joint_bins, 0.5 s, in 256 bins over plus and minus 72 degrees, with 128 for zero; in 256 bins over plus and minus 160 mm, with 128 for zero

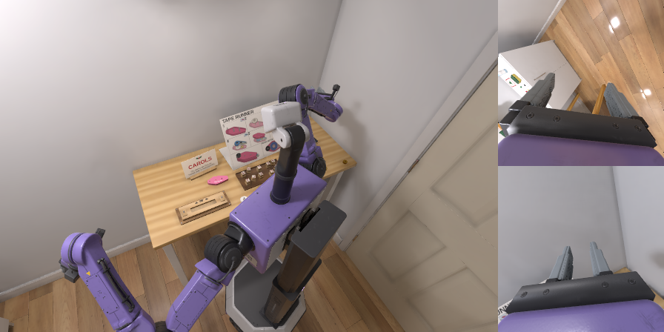R joints 148 0 -81 129 -65 85 -140, 338 -672 393, 81 -58 -7, -58 -78 -21, 34. L joints 144 111 71 115 -56 -145 166, 359 589 285, 26 31 -91, -88 -32 -36, 94. Torso joints 750. Base. Camera -181 445 1142, 42 -50 -76, -73 -68 4

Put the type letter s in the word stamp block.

128 104 151 136 136 79 181 92 128 128 128 128 128 128 128 255 128 128 128 128
